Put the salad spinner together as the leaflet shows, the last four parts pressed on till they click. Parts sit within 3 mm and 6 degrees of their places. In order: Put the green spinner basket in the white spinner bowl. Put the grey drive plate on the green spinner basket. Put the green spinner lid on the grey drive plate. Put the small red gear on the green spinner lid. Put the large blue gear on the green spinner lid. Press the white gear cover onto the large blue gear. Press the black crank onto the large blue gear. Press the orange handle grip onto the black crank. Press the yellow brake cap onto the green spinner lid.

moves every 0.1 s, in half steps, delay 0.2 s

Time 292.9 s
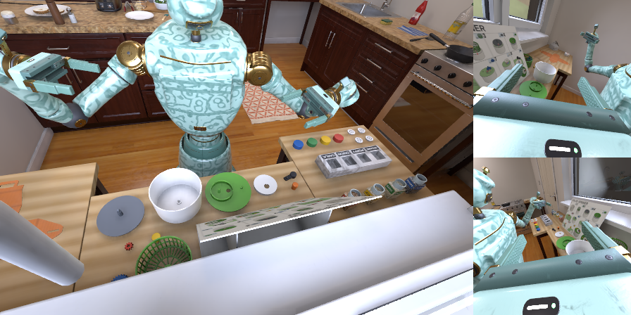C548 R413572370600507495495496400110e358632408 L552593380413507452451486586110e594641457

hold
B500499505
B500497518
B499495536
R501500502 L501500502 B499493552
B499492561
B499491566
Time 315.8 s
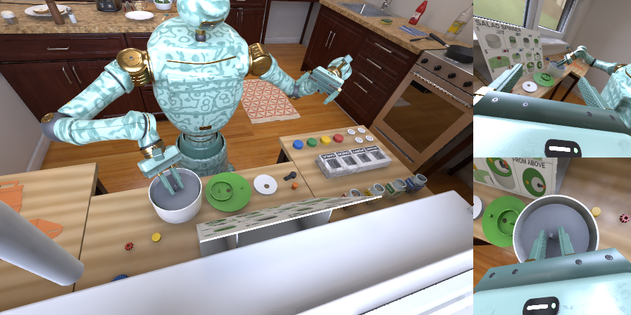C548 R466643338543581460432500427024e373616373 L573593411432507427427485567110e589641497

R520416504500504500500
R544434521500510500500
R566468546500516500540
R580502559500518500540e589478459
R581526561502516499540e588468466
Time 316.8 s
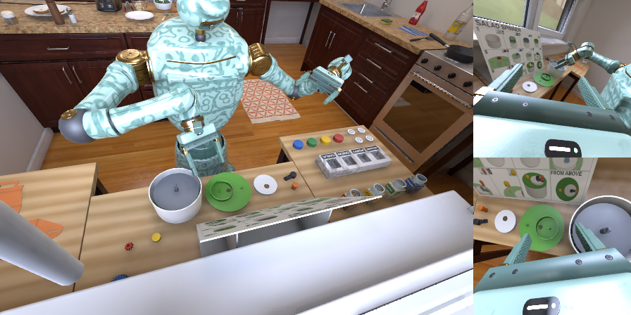C548 R491634354534581453419500442087e404599358 L573593411432507427427485567110e589641497

R516566468500512500500e521500499
R504546467502508499500e504496500
R499528476e498492501
R499514489e498494501
R498504496
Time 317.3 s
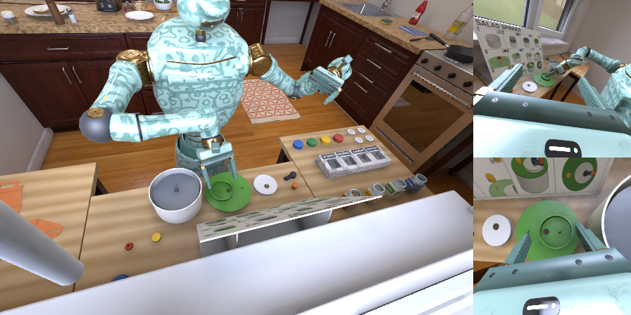C548 R500652351527582449412499453087e417597358 L573593411432507427427485567110e590641497

hold
hold
hold
R500500500500502500500
hold
hold
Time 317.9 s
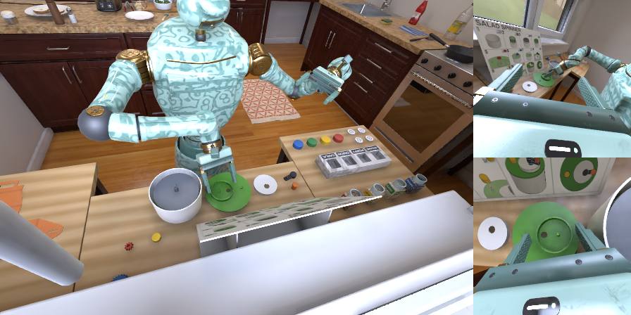C548 R500654349527582450412500453087e416596358 L573593411432507427427485567110e589641497

R499498503
hold
R500500500
R502512499e504498498
R503524496e506494499
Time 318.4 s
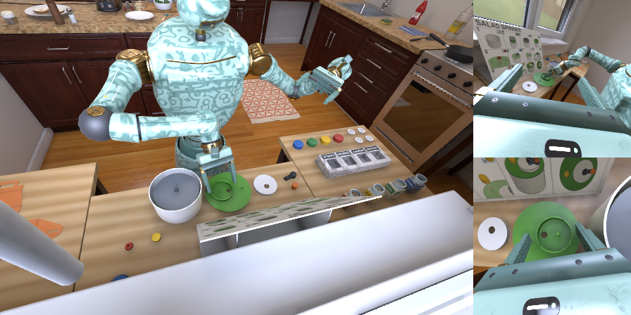C548 R500654349526582449411500454087e417596358 L573593411432507427427485567110e589641497

R505528496e509496500
R503524496e507498501
R502516499e504496500
Re504490500
hold
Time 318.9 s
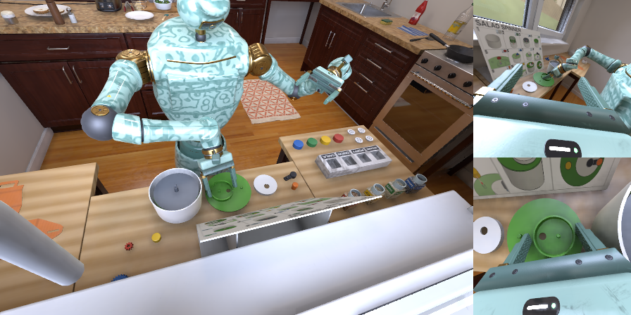C548 R501660348526582449411500454087e418595358 L573593411432507427427485567110e589641497

hold
hold
R498500501500498500460
R498500501500498500460
R498500501500500500460
R500498500500502500490
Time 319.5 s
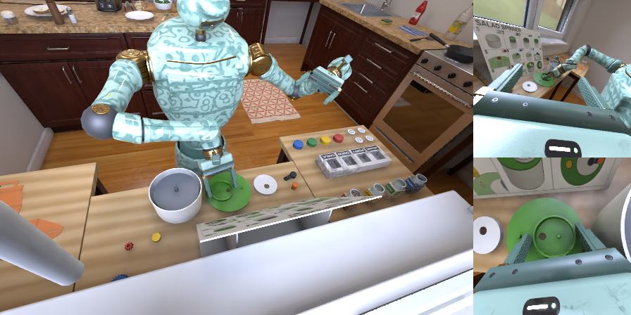C548 R501660348527582449412500453082e419594358 L573593411432507427427485567110e589641497

R500498500500500500490
R500498500499500498490
hold
hold
hold
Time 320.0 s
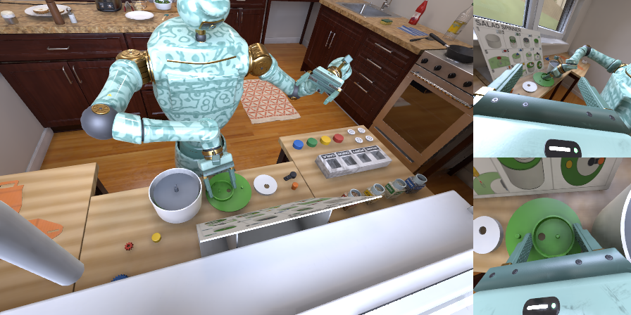C548 R501660348527582449412500453079e419594358 L573593411432507427427485567110e589641497

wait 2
R504482503
R506460504
R509430505
R509410505
R498400501
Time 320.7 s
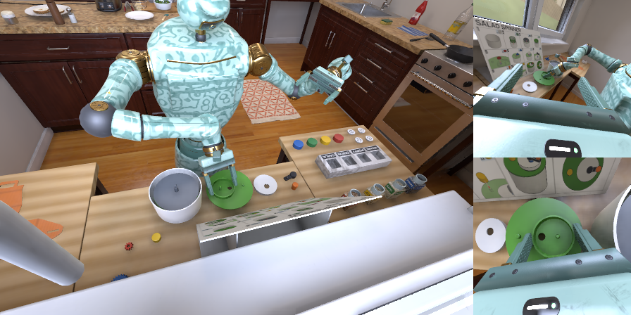C548 R502655348527582449412500453079e419592358 L573593411432507427427485567110e589641497

R478404495
R446424484500498500500
R421448474
R405472468e400484517
R398486469e393498523
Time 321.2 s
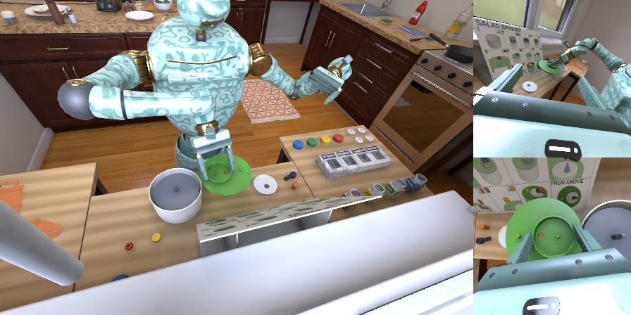C548 R495632346528582449412500453079e412579359 L574593411432507427427485567110e589641497

R398494469e396512528
R401498470e401514534
R409502473
R425506478
R447512488
